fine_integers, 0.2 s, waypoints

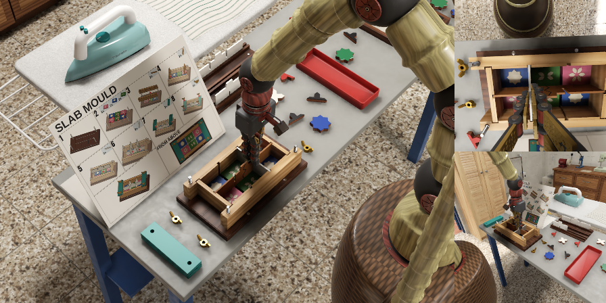R 489 40 928, 0 0 -100, -1 100 0, 3. Base. Camera -155 816 2207, 43 -45 -78, -73 -69 0
48890,4036,92797,141,-31388,-74,274,0,0,0

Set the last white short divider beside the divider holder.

48948,4058,93825,148,-31399,-81,0,3,-6,-3
